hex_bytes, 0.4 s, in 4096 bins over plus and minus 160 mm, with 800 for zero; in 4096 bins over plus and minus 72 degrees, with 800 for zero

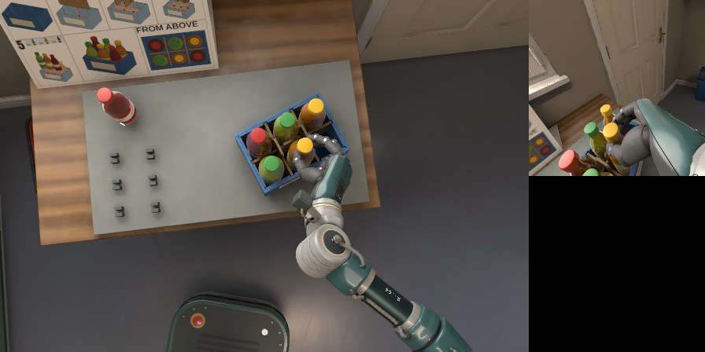R 76 960 156, -48 64 60, 79 0 62, 20, tips 15 27 124, 24 63 126, 6 62 125, -10 43 56, -22 42 50. Base. Camera 1155, 0 99 11, 100 0 0

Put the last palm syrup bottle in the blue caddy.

7347FF8B47FD7FC7FCF0D7EB78882B807830810805836814800800800800800800800800800
